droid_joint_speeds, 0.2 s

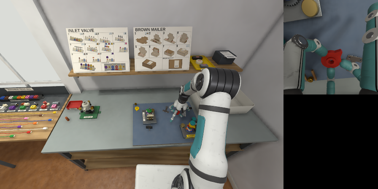R joints 11 39 102 0 39 -43, 588 -100 83, 0 0 -100, 85 53 0, 35, tips 0 -24 132, 100 -33 140, 16 22 132, -15 22 132, -98 -32 141. Torso joints 758. Base. Camera 25 188 857, 71 1 -71, 2 -100 0

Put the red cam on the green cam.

[-0.14, -0.31, 0.05, 0.00, 0.25, 1.47, 0.87, 0.000, 0.000, 0.000, 0.005, -0.003, -0.007, 0.000, 0.000, 0.000, 0.000, 0.000, 0.000, 0.007, 0.001, 0.003, 0.000, 0.000, 0.000, 0.00]
